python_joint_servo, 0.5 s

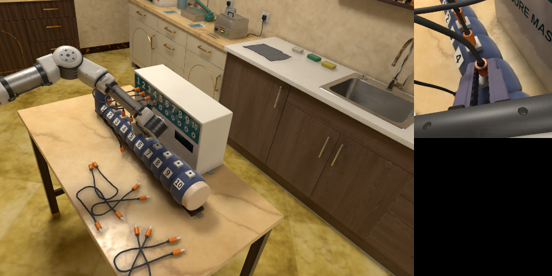R joints -11 105 121 84 -75 -109 37, 808 -54 950, 20 82 -54, 97 -24 0, 14. Torso joints 671. Base. Camera 281 -960 1687, 58 56 -59, 75 -64 13
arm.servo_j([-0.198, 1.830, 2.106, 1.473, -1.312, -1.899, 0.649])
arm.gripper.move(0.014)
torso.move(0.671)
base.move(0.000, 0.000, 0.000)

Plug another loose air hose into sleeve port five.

arm.servo_j([-0.206, 1.786, 2.109, 1.460, -1.293, -1.857, 0.643])
arm.gripper.move(0.000)
torso.move(0.670)
